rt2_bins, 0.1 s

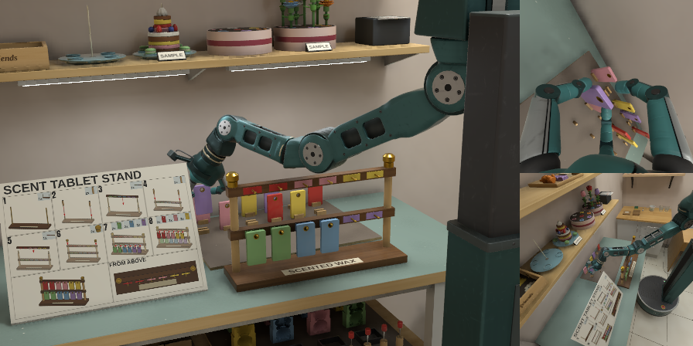R 704 354 145, 74 -3 -67, 33 -85 41, 44, tips 0 -34 152, 21 12 150, -29 17 152. Base. Camera -939 743 667, 91 -31 -28, -33 -94 -3

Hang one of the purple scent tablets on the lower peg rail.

0 119 125 145 120 120 123 204 128 128 128 128 128 128 128 128 128 128 128 128
